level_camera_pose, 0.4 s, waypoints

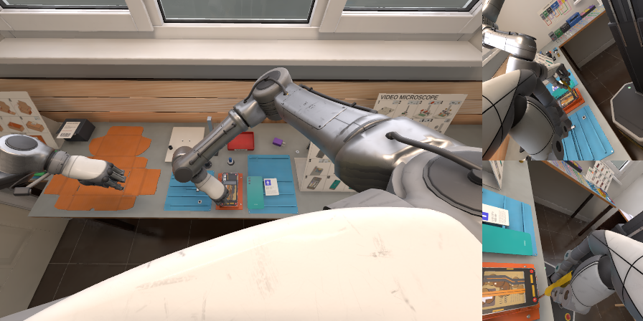R -84 705 232, 1 100 -5, 81 -4 -59, 4, tips 17 38 134, 26 59 135, 8 58 135, -11 38 70. L -404 556 217, 17 98 0, -98 17 0, 0, tips 23 -48 87, 19 -52 135, 6 -47 80, -11 -44 71. Base. Head -18 60. Camera 828, 0 87 50, 100 0 0
R479676308501600495581496441004t500500500i500500500m500500500r500500500 L399639304517598500402517500000t500500500i500500500m500500500r500500500 B500500500 E500500

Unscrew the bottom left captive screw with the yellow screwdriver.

R479676308497600495506495400000t503517494i498491496m499490495 Li499500500 E501500
